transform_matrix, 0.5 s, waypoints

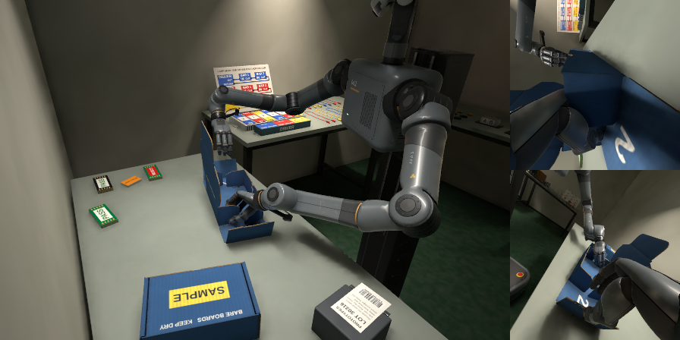R 545 -270 113, -1 26 -96, -4 96 26, 34, tips 17 22 124, 26 72 125, 6 72 125, -15 72 121. L 567 73 22, 70 -2 -71, -8 99 -10, 0, tips 17 -34 122, 24 -48 123, 6 -47 124, -13 -48 120. Base. Camera 665 915 644, -18 -87 -46, -98 19 3
right matrix: -0.999 -0.043 -0.013 0.545 -0.045 0.964 0.263 -0.270 0.001 0.264 -0.965 0.113; gripper: 0.034; thumb: 0.017 0.022 0.124; index: 0.026 0.072 0.125; middle: 0.006 0.072 0.125; ring: -0.015 0.072 0.121
left matrix: -0.711 -0.076 0.699 0.567 -0.123 0.992 -0.017 0.073 -0.692 -0.098 -0.715 0.022; gripper: 0.000; thumb: 0.017 -0.034 0.122; index: 0.024 -0.048 0.123; middle: 0.006 -0.047 0.124; ring: -0.013 -0.048 0.120
base: 0.000 0.000 0.000

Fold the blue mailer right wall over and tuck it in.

right matrix: -0.999 -0.043 -0.015 0.548 -0.046 0.978 0.205 -0.278 0.006 0.205 -0.979 0.096; thumb: 0.017 0.021 0.124; ring: -0.015 0.071 0.121
left matrix: -0.709 -0.076 0.701 0.566 -0.124 0.992 -0.017 0.074 -0.695 -0.099 -0.713 0.017; thumb: 0.022 -0.068 0.105; index: 0.023 -0.029 0.113; middle: 0.006 -0.036 0.117; ring: -0.013 -0.044 0.119
